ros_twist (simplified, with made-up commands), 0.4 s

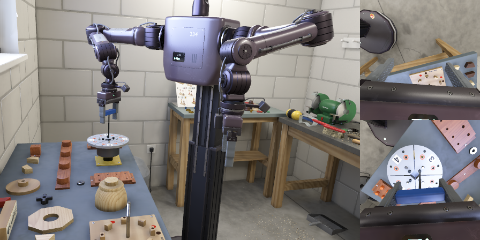R 312 -261 208, 1 0 -100, 97 23 0, 79. L 439 380 253, 0 0 -100, 84 54 0, 110. Base. Camera 1192 745 552, -79 -56 -25, -59 80 7

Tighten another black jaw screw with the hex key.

right_twist: {linear: {x: 0.000, y: 0.000, z: -0.014}, angular: {x: 0.00, y: 0.00, z: 0.29}}
right_gripper: {position: 0.069}
left_twist: {linear: {x: 0.000, y: 0.000, z: 0.000}, angular: {x: 0.00, y: 0.00, z: 0.00}}
left_gripper: {position: 0.110}
cmd_vel: {linear: {x: 0.000, y: 0.000}, angular: {z: 0.000}}
